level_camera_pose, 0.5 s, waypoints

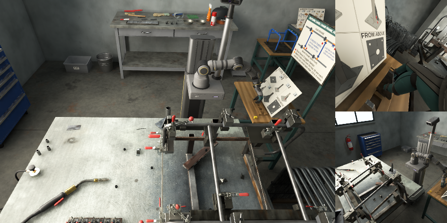R 864 1129 1496, 24 97 1, 3 0 -100, 0, tips 13 33 105, 19 46 105, 4 45 103. Base. Camera 1198, 2 66 76, 100 -3 0
R716782624524597501503500400000t500500500i500500500m500500500 B500500500

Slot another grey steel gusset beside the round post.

R689775608524597497488500401000t501516494i499493497m500492496
